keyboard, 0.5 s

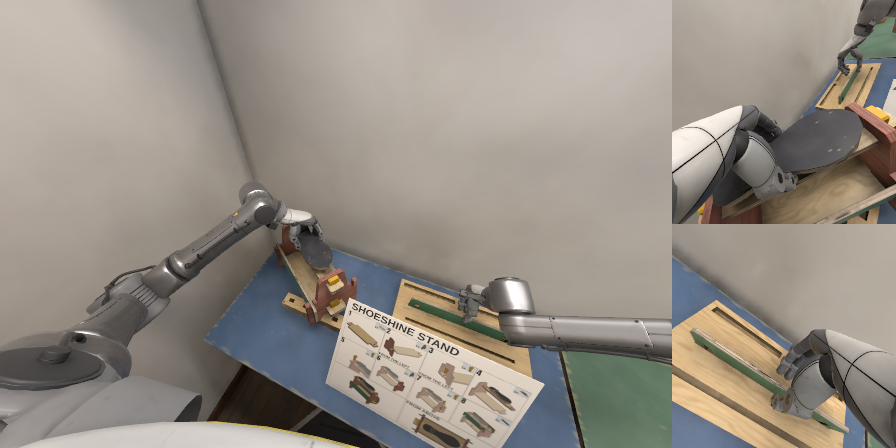R 410 711 301, -10 97 -24, 39 26 89, 30, tips 15 27 134, 25 74 135, 7 73 136, -11 74 131. L -89 570 467, 12 97 -21, -84 -1 -54, 38, tips 14 -24 133, 24 -81 135, 7 -74 134, -12 -74 131. Base. Camera 804, 0 71 70, 100 0 0

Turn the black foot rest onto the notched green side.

R> x1 L> r9 s2 i1 e1 x15 thumb -1 -1 0
